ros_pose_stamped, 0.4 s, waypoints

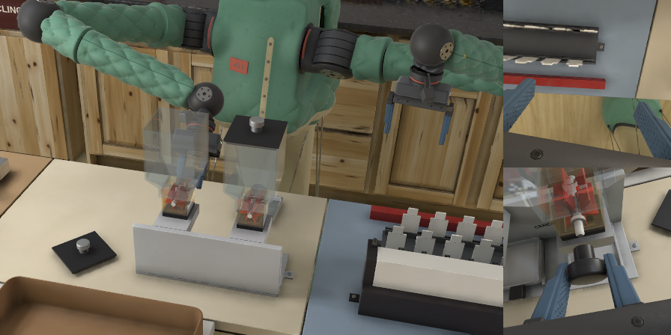R 750 78 159, 73 13 -67, 17 -99 0, 37. L 573 550 313, 0 0 -100, 0 -100 0, 110. Camera 1926 662 1012, -80 -29 -53, -36 93 4
right_pose: {position: {x: 0.7495, y: 0.0782, z: 0.1593}, orientation: {x: -0.910, y: -0.077, z: -0.405, w: 0.036}}
right_gripper: {position: 0.0374}
left_pose: {position: {x: 0.5730, y: 0.5504, z: 0.3130}, orientation: {x: 1.000, y: 0.000, z: -0.001, w: 0.001}}
left_gripper: {position: 0.1100}

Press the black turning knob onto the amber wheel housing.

right_pose: {position: {x: 0.7577, y: 0.0793, z: 0.1717}, orientation: {x: -0.910, y: -0.078, z: -0.405, w: 0.035}}
right_gripper: {position: 0.0001}
left_pose: {position: {x: 0.5726, y: 0.5506, z: 0.3131}, orientation: {x: 1.000, y: 0.000, z: -0.001, w: 0.001}}
